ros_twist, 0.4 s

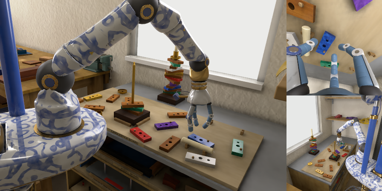R 573 -131 75, 4 -16 -99, 97 24 0, 49, tips 0 -56 146, 19 11 149, -18 10 149. Base. Camera -49 -721 499, 48 80 -36, 87 -49 5

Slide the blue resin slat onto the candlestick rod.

twist: {linear: {x: -0.003, y: 0.003, z: -0.039}, angular: {x: 0.02, y: 0.00, z: -0.02}}
gripper: {position: 0.035}
thumb: {thumb_x: 0.000, thumb_y: 0.000, thumb_z: 0.000}
index: {index_x: -0.014, index_y: -0.007, index_z: -0.005}
middle: {middle_x: 0.011, middle_y: -0.007, middle_z: -0.003}
cmd_vel: {linear: {x: 0.000, y: 0.000}, angular: {z: 0.000}}
